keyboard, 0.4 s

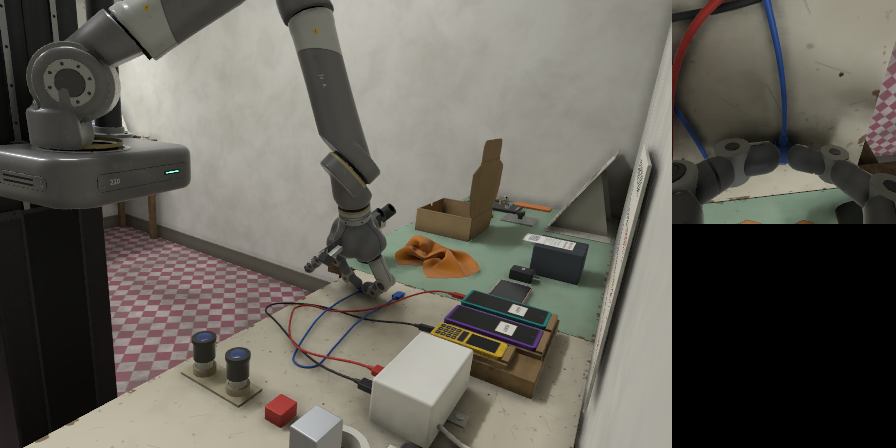R 81 376 845, 17 94 31, -73 -8 68, 5, tips 0 -15 159, 30 126 156, 0 12 160, -30 124 157. Camera 1146, 2 28 96, 100 -7 0

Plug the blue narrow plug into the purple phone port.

> d1 r29 s1 e4 x5
